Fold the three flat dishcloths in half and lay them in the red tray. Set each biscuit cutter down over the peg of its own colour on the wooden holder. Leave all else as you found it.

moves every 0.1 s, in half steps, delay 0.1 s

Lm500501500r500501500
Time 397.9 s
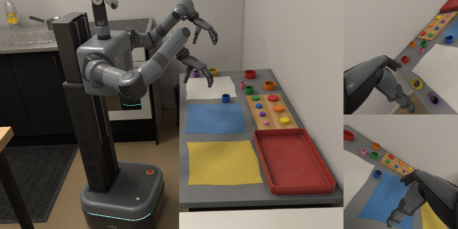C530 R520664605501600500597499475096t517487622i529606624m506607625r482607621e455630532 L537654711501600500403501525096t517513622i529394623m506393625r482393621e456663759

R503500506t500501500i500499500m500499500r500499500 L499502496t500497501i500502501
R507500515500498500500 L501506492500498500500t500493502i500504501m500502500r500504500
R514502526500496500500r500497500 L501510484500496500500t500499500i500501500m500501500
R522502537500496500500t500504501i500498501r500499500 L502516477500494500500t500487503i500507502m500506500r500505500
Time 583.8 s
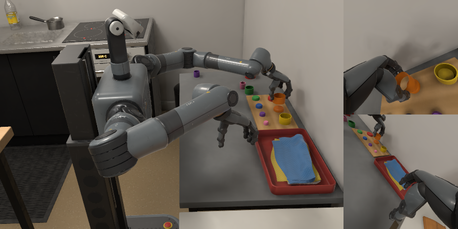C530 R541659478500600500595500532080t516499624i528595625m506595624r483595621e459611404 L612684591500600500402500478048t517488624i526423624m506425624r486457557e509647632

hold
hold
hold
hold
L500500500
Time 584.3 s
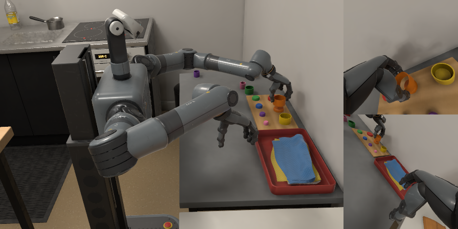C530 R541659478500600500595500532080t516499624i528595625m506595624r483595621e459611404 L612685590500600500402500478048t517488624i526423624m506425624r486457557e509647632

L500504500
L502510500
L502512500
L502510500
L500510500t500489499i500506500
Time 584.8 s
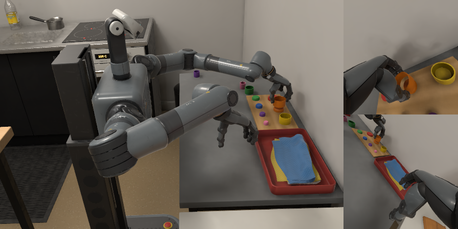C530 R541659478500600500595500532080t516499624i528595625m506595624r483595621e459611404 L612687590500600500402500478048t517488624i526423624m506425624r486457557e509648631

L500512500
L500512500
L500510500
L500508500
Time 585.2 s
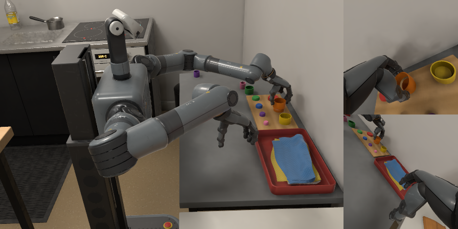C530 R541659478500600500595500532080t516499624i528595625m506595624r483595621e459611404 L612690590500600500402500478048t516488623i526423625m506425624r486457557e509649631

L500508500
L498508500
L498506500
L500506500
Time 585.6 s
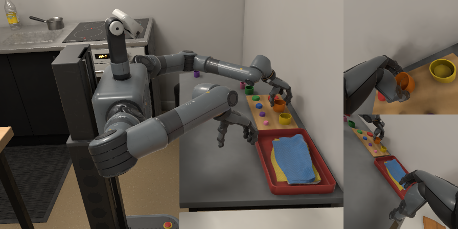C530 R541659478500600500595500532080t516499624i528595625m506595624r483595621e459611404 L612691590500600500402500478048t516488623i526423625m506425624r486457557e509650631

L500506500
L500506500
L500506500
hold
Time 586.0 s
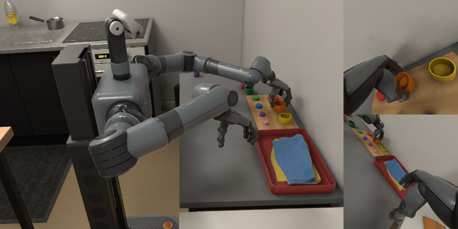C530 R541659478500600500595500532080t516499624i528595625m506595624r483595621e459611404 L612693590500600500402500478048t516488623i526423625m506425624r486457557e509651631

L500504500
hold
L500502500
L500502502
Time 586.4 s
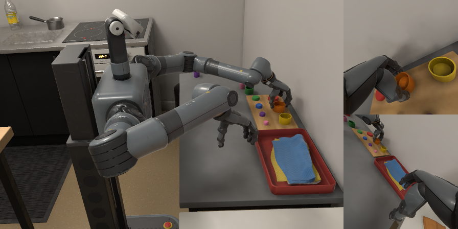C530 R541659478500600500595500532080t516499624i528595625m506595624r483595621e459611404 L612693590500600500402500478048t516488623i526423625m506425624r486457557e509651631

hold
L498504500
hold
hold
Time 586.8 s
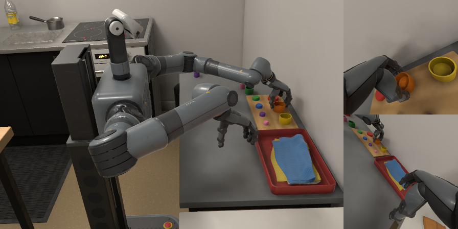C530 R541659478500600500595500532080t516499624i528595625m506595624r483595621e459611404 L612694590500600500402500478048t516488623i526423625m506425624r486457557e509651631

L500504500t501492499i500504499m500504499
Lt500498500i500501500m500501500
Lt500501500i500499500m500499500
Lt500501500i500498500m500498500
Lt500502500i500498500m500498500
Lt500502500i500497500m500497500
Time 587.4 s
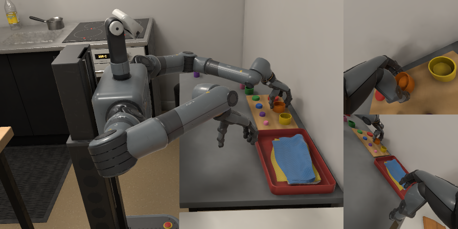C530 R541659478500600500595500532080t516499624i528595625m506595624r483595621e459611404 L612694590500600500402500478052t516490623i526421625m506423625r486457557e509651631

Lt500506500i501493500m500492500r500501502
Li501492500m500490500r500501505
Lt501502500r500503506
Lr500502506
